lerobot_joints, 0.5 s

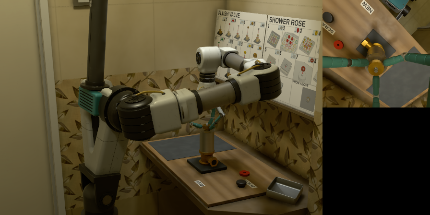R joints 107 18 -91 93 -80 92 162, 482 59 150, 0 0 -100, -6 100 0, 35, tips 0 -24 167, 20 12 167, -21 12 168. Torso joints 268. Camera -503 -1278 727, 49 83 -27, 86 -51 -2
{"j1.pos": 107.0, "j2.pos": 18.2, "j3.pos": -90.6, "j4.pos": 93.5, "j5.pos": -79.9, "j6.pos": 92.1, "j7.pos": 161.8, "grip.pos": 20, "thumb_x.pos": 0.0, "thumb_y.pos": -24.0, "thumb_z.pos": 167.4, "index_x.pos": 20.4, "index_y.pos": 11.8, "index_z.pos": 167.4, "middle_x.pos": -21.2, "middle_y.pos": 11.8, "middle_z.pos": 167.6, "t1.pos": 267.8}

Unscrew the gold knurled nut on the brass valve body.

{"j1.pos": 107.1, "j2.pos": 18.4, "j3.pos": -90.9, "j4.pos": 93.7, "j5.pos": -79.8, "j6.pos": 91.7, "j7.pos": 167.1, "grip.pos": 14, "thumb_x.pos": 0.0, "thumb_y.pos": -19.0, "thumb_z.pos": 167.4, "index_x.pos": 16.4, "index_y.pos": 9.8, "index_z.pos": 167.4, "middle_x.pos": -16.2, "middle_y.pos": 9.8, "middle_z.pos": 167.6, "t1.pos": 267.7}
